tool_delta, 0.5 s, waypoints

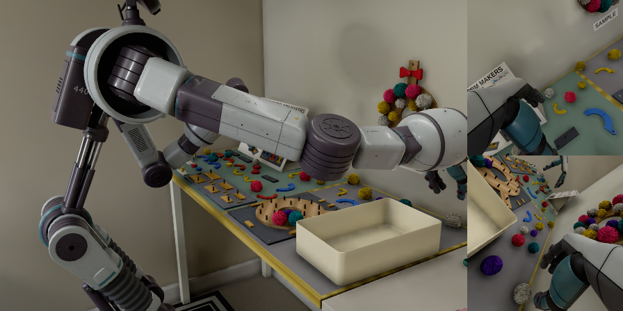R 608 500 1201, 30 94 17, -44 -2 90, 51, tips 21 22 153, 34 93 155, 9 94 155. L 112 469 1675, 0 100 1, -89 0 -45, 119, tips 21 14 152, 30 -130 154, 6 -130 154. Base. Camera 620, -1 29 96, 100 5 0

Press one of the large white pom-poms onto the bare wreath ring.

R497491531502497498500t500500500i500500500m500500500 L500500500500500500500 B500500500
